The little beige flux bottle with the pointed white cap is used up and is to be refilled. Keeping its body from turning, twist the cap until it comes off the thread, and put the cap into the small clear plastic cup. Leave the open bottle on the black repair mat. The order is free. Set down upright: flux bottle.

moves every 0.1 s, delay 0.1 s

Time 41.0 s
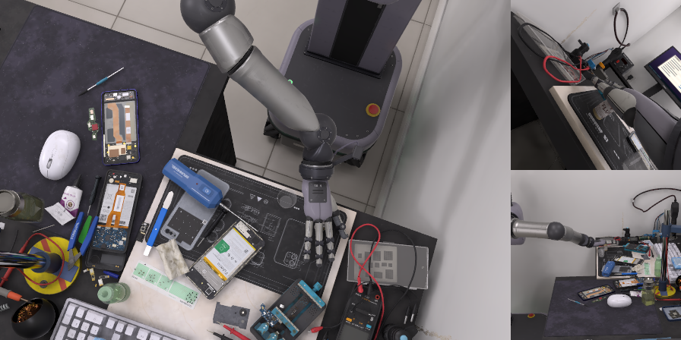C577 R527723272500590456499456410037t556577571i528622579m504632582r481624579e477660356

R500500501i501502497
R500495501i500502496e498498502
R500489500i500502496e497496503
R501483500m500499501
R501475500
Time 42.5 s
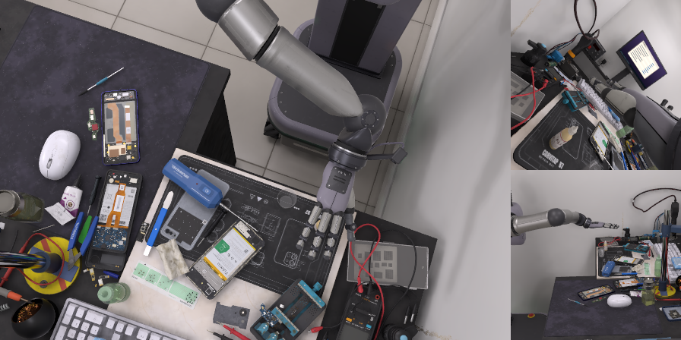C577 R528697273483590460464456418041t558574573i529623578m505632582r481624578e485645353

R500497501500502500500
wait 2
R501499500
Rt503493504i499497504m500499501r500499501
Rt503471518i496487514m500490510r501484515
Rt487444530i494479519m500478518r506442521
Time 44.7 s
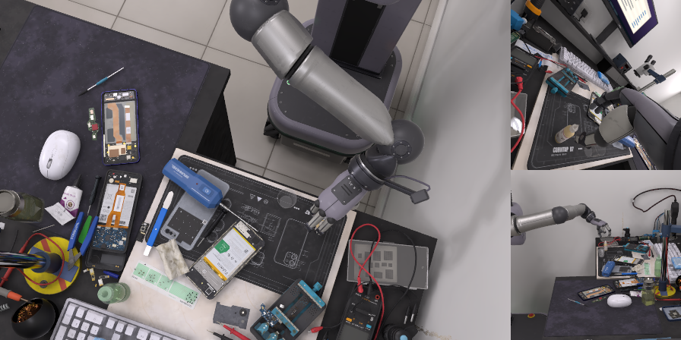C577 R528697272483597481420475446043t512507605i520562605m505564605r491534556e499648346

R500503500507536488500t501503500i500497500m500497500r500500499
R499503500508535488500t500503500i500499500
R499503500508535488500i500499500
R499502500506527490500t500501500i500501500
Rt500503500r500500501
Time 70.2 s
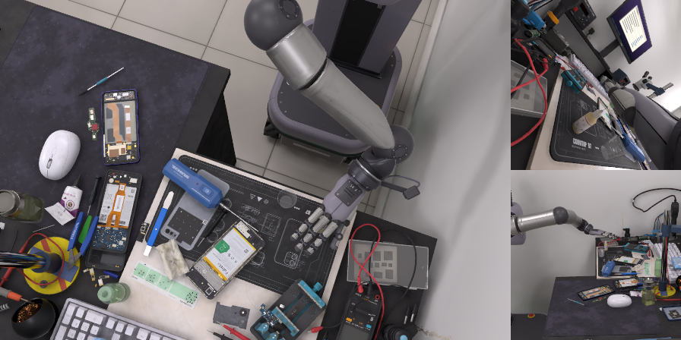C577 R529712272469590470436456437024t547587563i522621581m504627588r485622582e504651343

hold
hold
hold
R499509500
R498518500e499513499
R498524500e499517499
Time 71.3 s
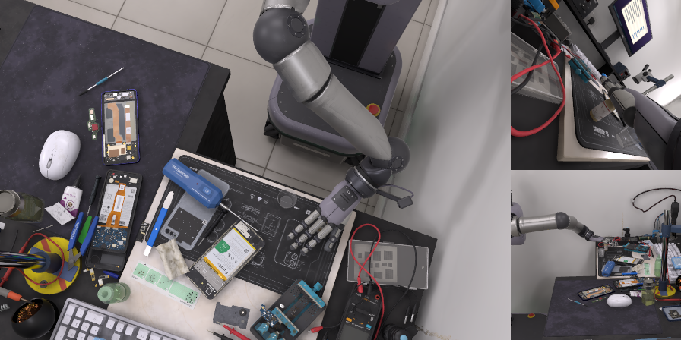C577 R528722272467590471432456441024t547587563i522621581m504626589r485622582e507659342

R502507499500520500500
R502508500500522500500
R502508500501520500500m500502496
R502510501501517500500i500500501m501502496
R502512500501512500500m501502496
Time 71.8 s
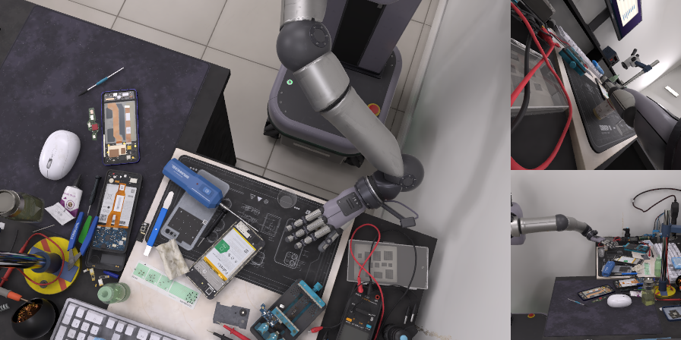C577 R528723272461590479421456459024t547587563i522621581m503627588r485622582e517665341

R501514500m501502496
R501516500i500498502m501502496
R501519501i499497503m501501496
R501520501i499498502
R501521501i499499501m501499498
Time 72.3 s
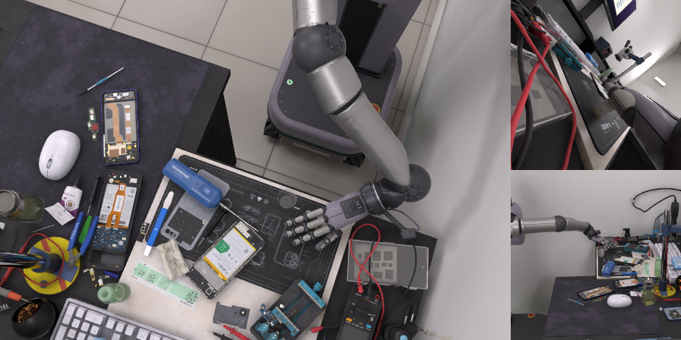C577 R528724272458589484416455470026t547587563i524621581m503631584r485622582e523668341

R501521500i498499501m501497501
R500520500502499498500m501498502
Ri496499501m502498503
hold
Ri496499502m503498504
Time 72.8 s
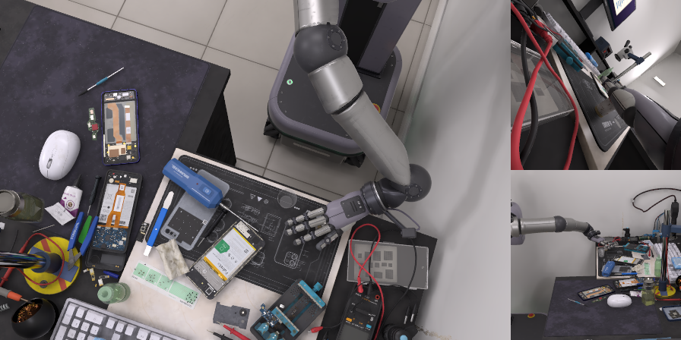C577 R529724272458589483416455470026t547587563i525620581m502631580r485622582e523669341

Ri496499501m503497505
Ri495499502m503497506
R501522500502496499500i495499501m504496506
R500524500502491499500m504496506
R499525501502477499500i495500500
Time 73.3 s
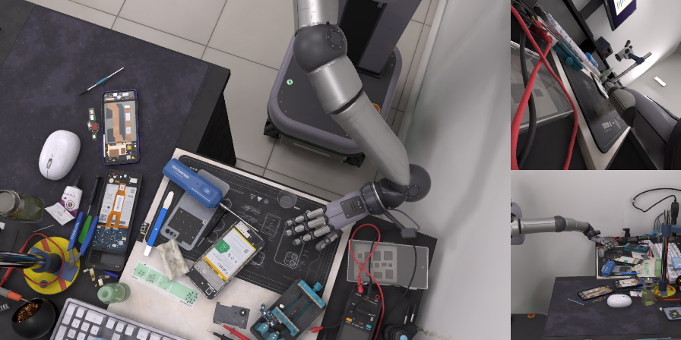C577 R529724272458589483416455469026t547587563i523620582m502631581r485622582e523668341

R499527502502462499500i495500500m504495506
R498528503502448498500m504495506
R497528503503436498500m504495506e429471516
R496528504504426499500m504496506e424472525
R497527505505419499500m504498504e421481534
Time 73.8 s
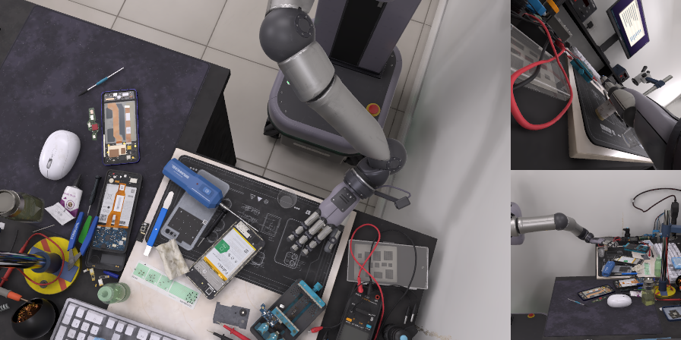C577 R528724271469588464440452436025t547587563i522621581m503629584r485622582e506659342

R497527508506421500500i497499502m503496505
R498526509507441501500
R499525510506465501500m503494506
R500524507m503496504
Rm503497503
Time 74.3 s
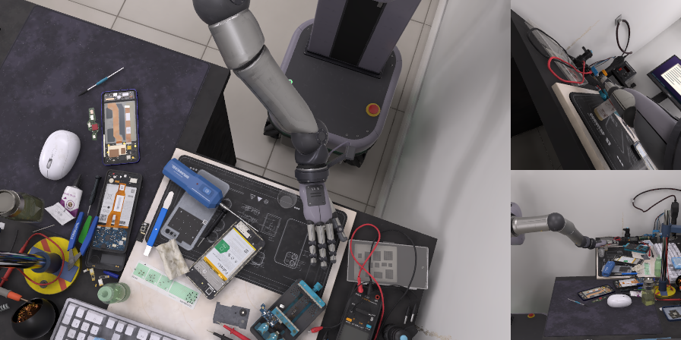C577 R528724271505588453511453413025t547587563i523621581m504628587r485622582e482651353

Ri496499501m503498502
hold
Ri496499500
R501524503i496499500m504498503
R501523503i495500499
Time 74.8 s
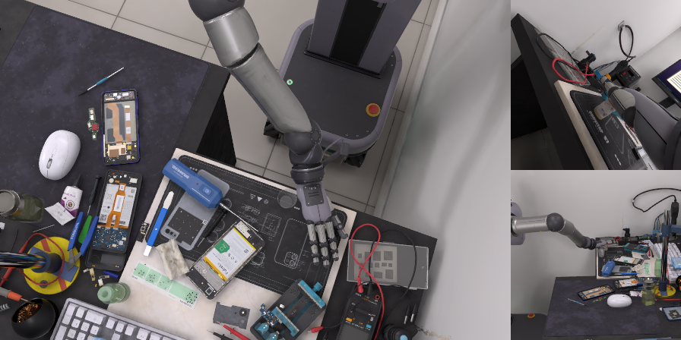C577 R528724271507588454515453413024t547587563i523620583m503628586r485622582e481650354

R501521503
R501518503i495501497m504498503
R501515503i495501497
R501511502i495501496m504497504
R501508502i495502496m504496505
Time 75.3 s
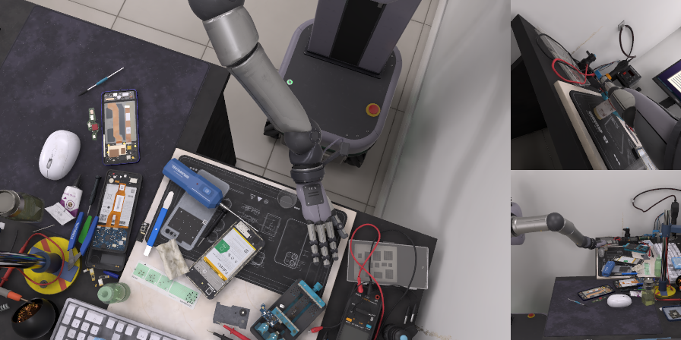C577 R528724272507589455515454413025t547587563i523619584m503631584r485622582e481650355

R501506502i496502495m504496504
R501506502502499500500i497502496
Ri499503495
R501506501i499500500m501498501
Ri499499502m500499501
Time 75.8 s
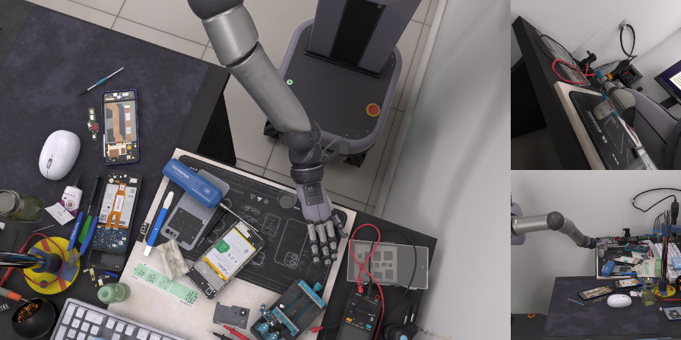C577 R528724272508590456516455412025t547587563i519622577m506627588r485622582e481648355

Ri500498503
Ri500498503m499499501
Ri502499504m498501499
Rt502499501i503499503
Rt505496503i503500501m499503497r499500499
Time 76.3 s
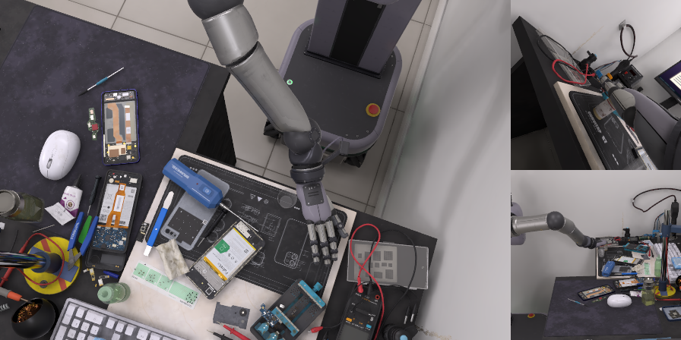C577 R528724272508590456516456412024t547587563i520622579m505626588r485622582e481648355

Rt508491506i505500499m500503497r497501498
Rt508490507i505501499m501503496r496502497
Rt507491506i503500499m501502497r496502497
Rt502497503i503500500
Rt502497502i502499501r499501499
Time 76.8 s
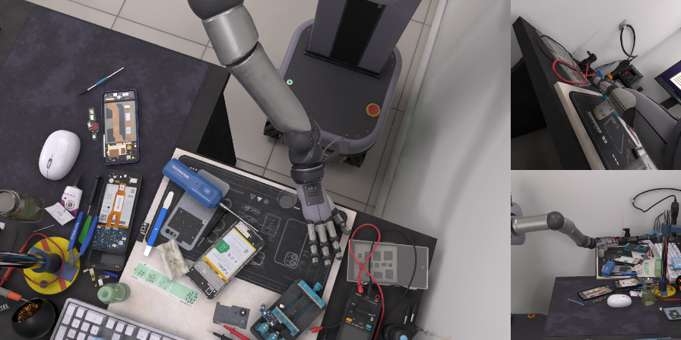C577 R528724272508590456516456412038t556577570i528623577m504631582r482623579e481648355

Rt500498502
R501505501t502498501
R501501501i500499502
R501496501m501500500
R501491500i499499502
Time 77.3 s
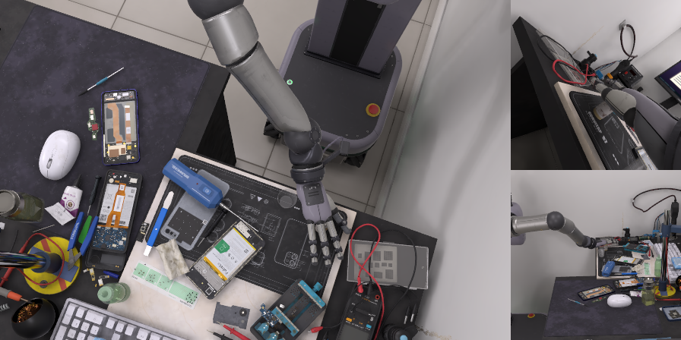C577 R528724272508590456516456412041t558574573i530623577m504632581r480624578e481648355

R501484500
R501475500i499499501
R501469501500501500500i499500500
R502469501500508500500i500501499
R502471501500516500500
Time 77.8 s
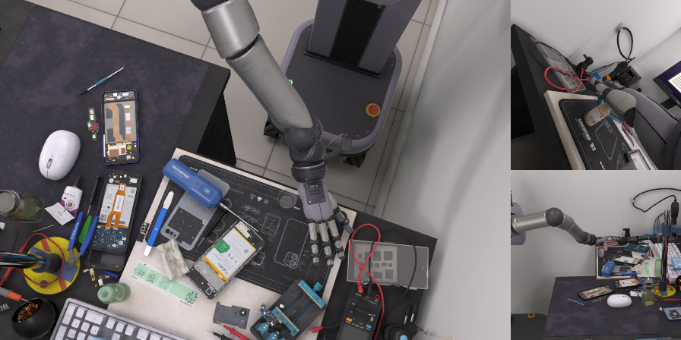C577 R528717272508590457516456411040t558574573i529622580m505632581r480624578e482642356

R503472501500524500500e527471495
R504471501500530501500e534472493
R504470501500533501500
R504469501500535501500
R504469501500535501500
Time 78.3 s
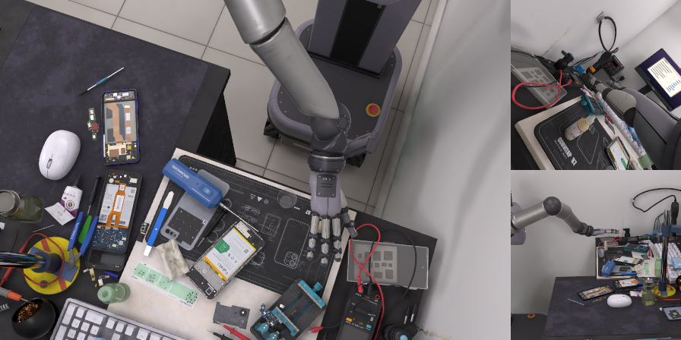C577 R529706272495590456489456411041t558574573i529623578m505632581r480624578e491631355

R504471501500533501500
R503480502501524500500
R502488502
hold
hold
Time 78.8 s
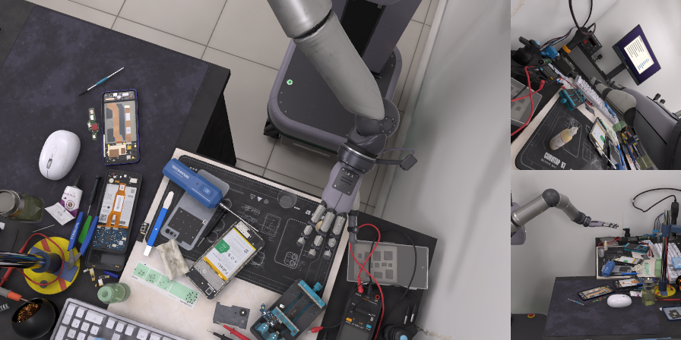C577 R529697272479590462457456421041t558574573i529623578m505632581r480624578e504626353

hold
hold
Rt500499500
Rt504490506i498495506m500498503r500498503
Rt501464522i496489513m500487513r502478518
Rt480438531i493476520m500475519r507435519
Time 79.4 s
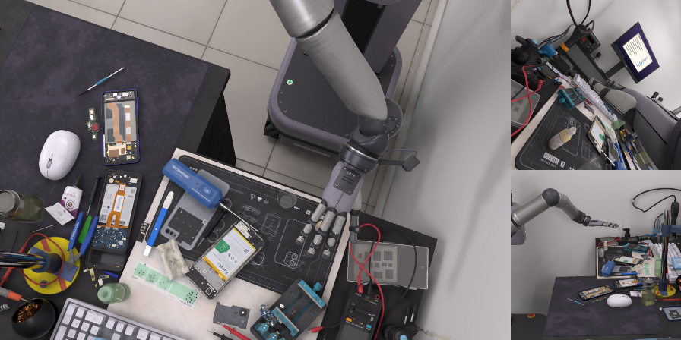C577 R529696273479590462456457422044t560569576i528620582m505631583r481623580e504626353

Rt457433525i493475518m500467518r510416488
Rt456449510m500474511r508437461
Rt473471500i498490505m500482505r504473462
Rt491486497
Rt494494498r501499494
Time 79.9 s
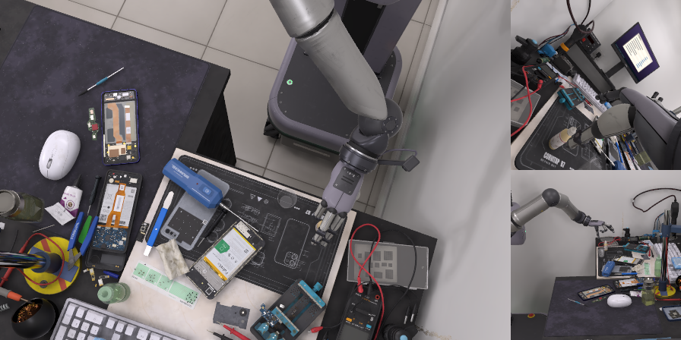C577 R529696273479590462456457422081t517493605i520590604m505592605r491534561e504626353

R501500500500502500500t495506500i500495501m500494500r500500495
R500500499502511496500t496511501i500488501m500488500
R501501499504521492500t499510501i500486501m500488500r500500498
R500502498506528489500t500510500i500488500m500488500
R501503498507531488500t500508500i500489500m500488500
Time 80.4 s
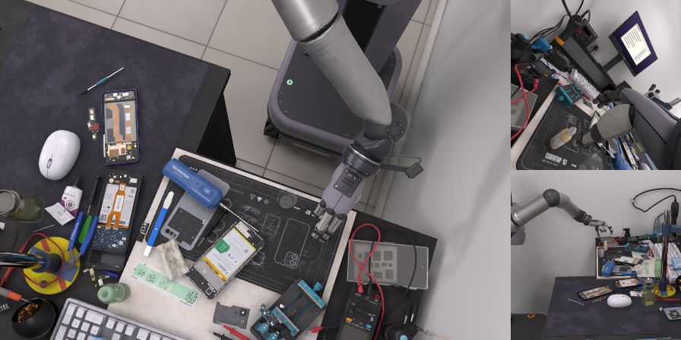C577 R529696272478591465448459425067t512500605i520578606m505580605r492534555e506627352

R500503498507533488500t500507500i500489500m500488500
R501503499507533487500t500509500i500489500m500488500
R501503500507533487500t500510500i500495500m500495500
R500503500507533487500t500509500i500496500m500495500
R499503499508533487500t500502499i500496499m500497499
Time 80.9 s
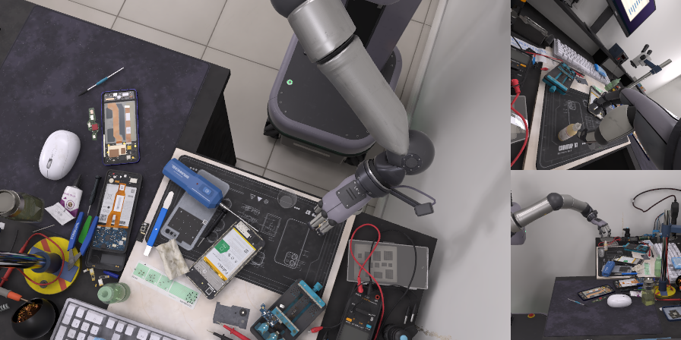C577 R529698272483597482415477452037t512513605i520562606m505563605r492534555e513634347

R499503499508533487500t500502500i500499500m500498500
R499503498507533487500t500503500i500498500m500499500
R499502499506531488500t501509499i500497500m500497500r500500498
R500501500504522491500t500501500i500501500m501500500r499500500
R500500501i500502500m500501500r500500501
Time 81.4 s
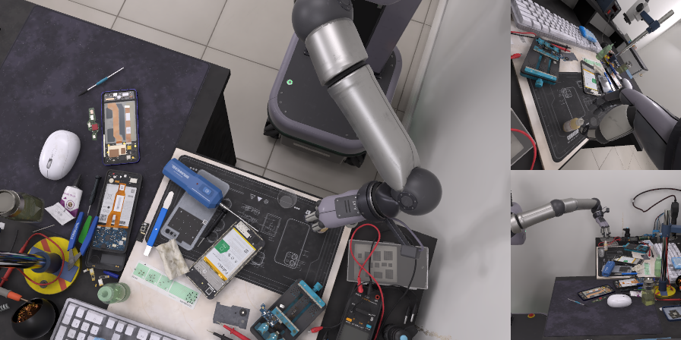C577 R529699271497600498400497496025t513521604i520558605m505559605r492534554e521645342

R500500501501505498500r500500501
hold
hold
hold
hold
R500507501t500502500i500499500
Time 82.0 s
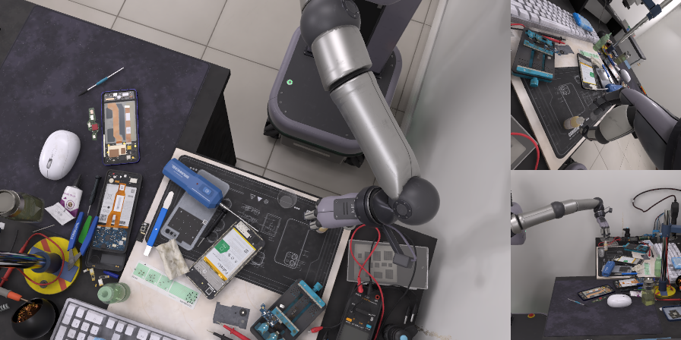C577 R529700272500600500400500503030t513518605i520561605m505561605r492534555e525649342

R499516501t500506499i500497500m500498500r500500499
R499521501t500501500i500498500r500501500
R499520501t500504499i500498499r500500499
R500513501t500498500i501500500r500500501
Ri500501500
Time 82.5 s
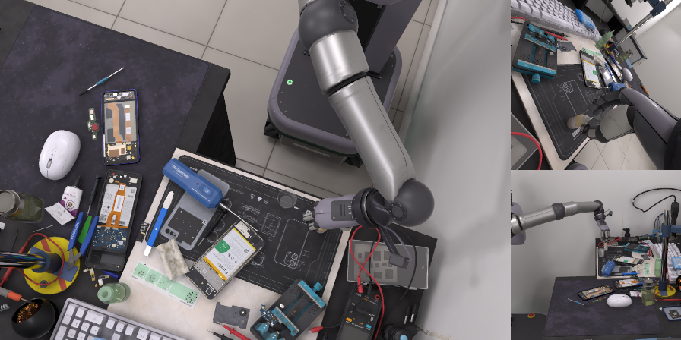C577 R528705272500600500400500503024t513522604i520558605m505559605r492534555e524651341

hold
Rt500503500i500496500m500496500
hold
Ri500495500m500495500
Rt500503500i500495500m500495500
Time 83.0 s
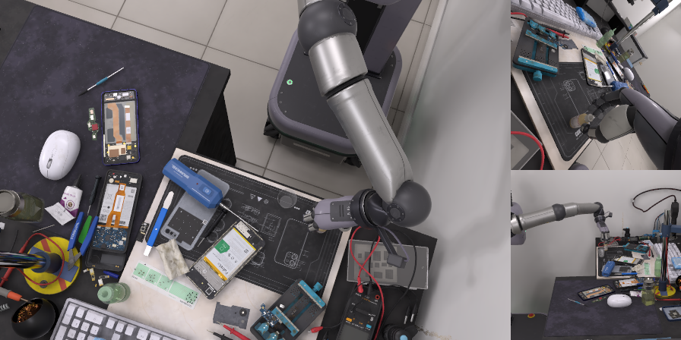C577 R528707272500600500400500503021t513523604i520556605m505556605r492534556e524652341

Rt500503500i500495500m500495500
Ri500495500m500495500
Rt500503500i500495500m500495500
Rt500503500i500495500m500495500
Rt500503500i500495500m500495500
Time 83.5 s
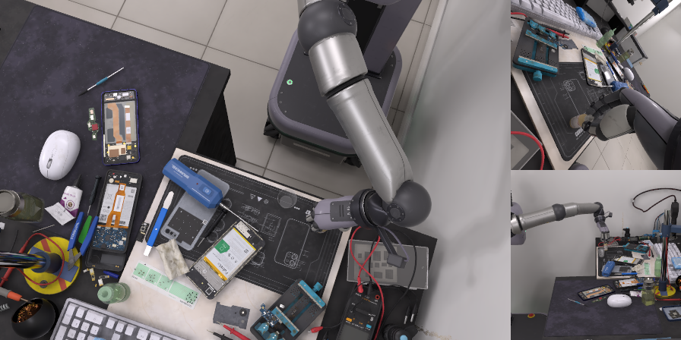C577 R528707272500600500400500503010t513526604i520549605m505549605r492534556e524652341

Rt500499500m500499500
Rt500505499i499498499m500498499r500500499
Rt501511497i498497498m500497497r500500497
R500500501t501512496m500496497
R500501501500497500500t501508497m500497498
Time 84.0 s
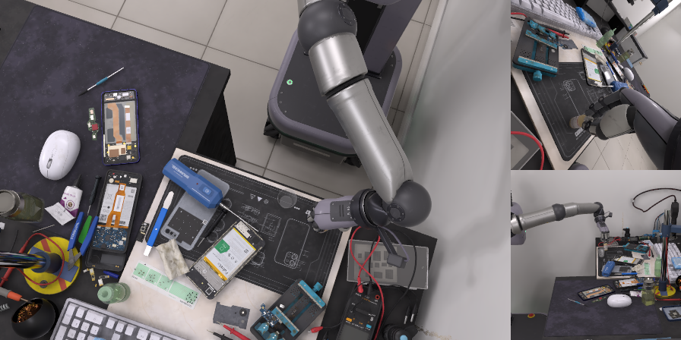C577 R528707272500600500400500503006t513527604i520546605m505546605r492534555e524652341

R500502501500494500500m500496498r500500498
R500502500500488500500t500506498r500500498
R500503501500483500500r500500498
R500503501500478500500
R500504501500475500500t500509497i499495498r500500498
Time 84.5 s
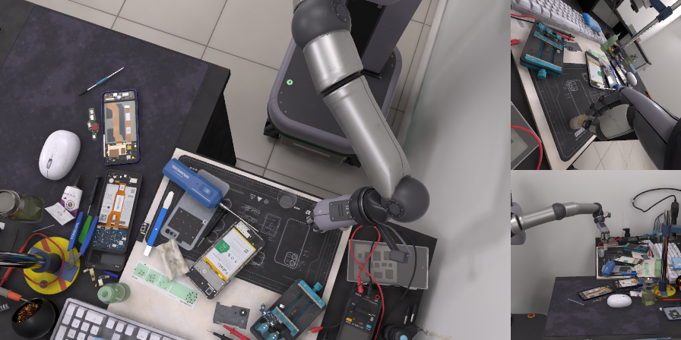C577 R528707272500600500400500493006t513528604i519546605m505547605r492534551e521650341

R501503501500472500500t500510497m500495498
R501503501500470500500t500511497i499494498r500501498
R500503501500466500500r500501498
R500503501500462500500t499510497
R500503501501456500500r500501499
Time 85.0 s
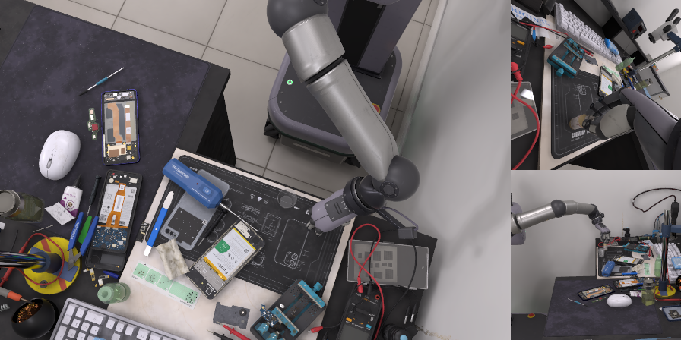C577 R528707272500600499409499458005t514529604i520546605m506546604r492535549e511642344

R500503501501451500500
R500503501501445500500
R500503501500442500500
R500503501500441500500
R500504501500443500500
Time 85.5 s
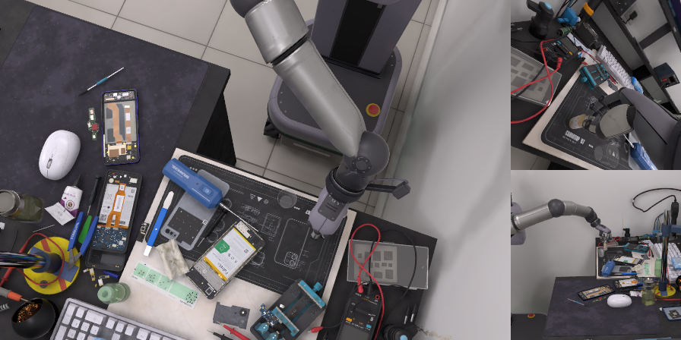C577 R528707272500600500446500416005t514528604i520546605m506546604r492536548e496638350

R500504500500447500500
R499504500500454500500
R499503500499468500500
hold
R499504500500492500500
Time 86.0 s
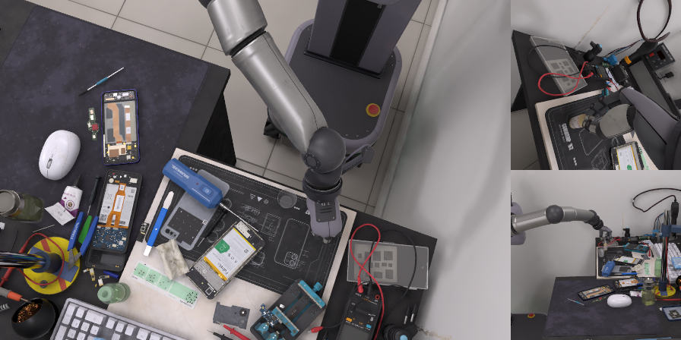C577 R528707272500600500516500401005t514529604i520546605m506546604r492536548e484642355

R500504500t498511497i499495498m499496499r500501499
hold
hold
hold
R499502500
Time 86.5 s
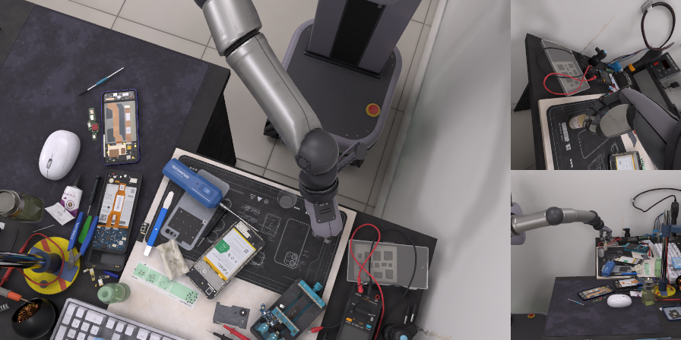C577 R528707272500600499523499403005t513529604i520546605m505546605r492537547e483643355

R499500500t499507498i499496499m500496499
R499499500t500502499i500499499m500499499
Rt500499500i500501500m500501500
Rt500498500i500502500m500502500
Rt500497500i500503500m500503500
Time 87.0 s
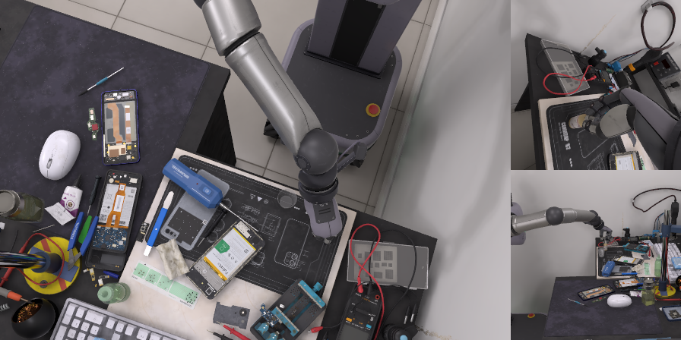C577 R528707272500600500523500403007t513528604i520547605m505547605r492537547e483643355

Rt500496500i500504500m500504500
Rt500491500i500511500m500511500r500499504
Rt500494500
Rr500499504
Rr500499504
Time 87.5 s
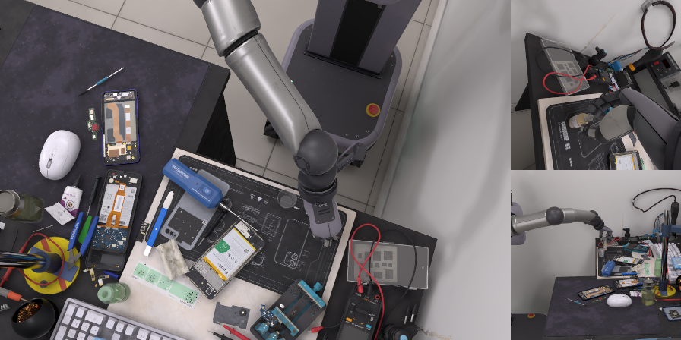C577 R528707272500600500523500403024t513520604i520557605m505557605r492536549e483643355

R501499500500503500500r500499504
R501500501500518500500r500499504
R502500501500537500500e520485493
R502499501500553500500
R502499500499562501500
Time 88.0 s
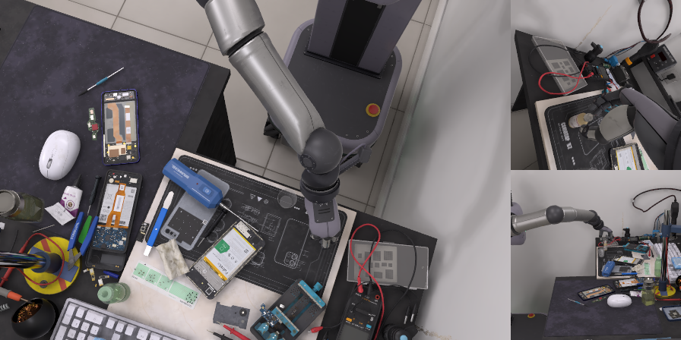C577 R528707272500600500515500401028t513519604i520560605m505560605r492534555e485641355

R501498499499567501500
R501498499498569501500
R501498500499568501500
R502499501499565501500
R502499502499559501500
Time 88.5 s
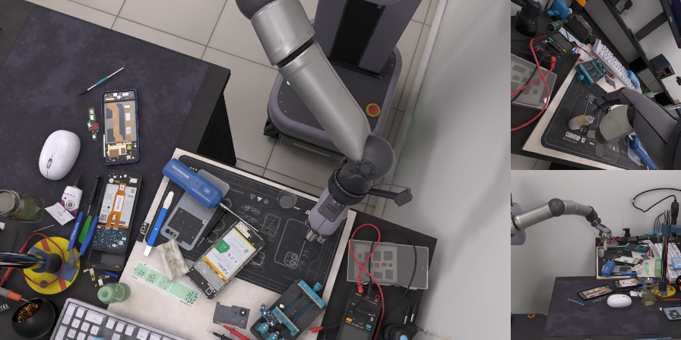C577 R528707272500600500431500428028t513519604i520560605m505560605r492534555e502638347

R502499502499553501500
R502499502500546500500
R502499501500538500500
R501499501500527500500
hold
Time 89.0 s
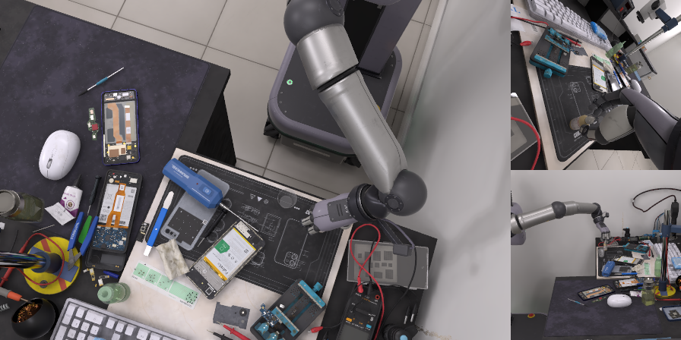C577 R528707272500600500401500490028t513519604i520560605m505560605r492534555e520648342

hold
hold
hold
hold
R501499502t500501500i500499500m500499500
R502498502t500503500i500498500m500498500
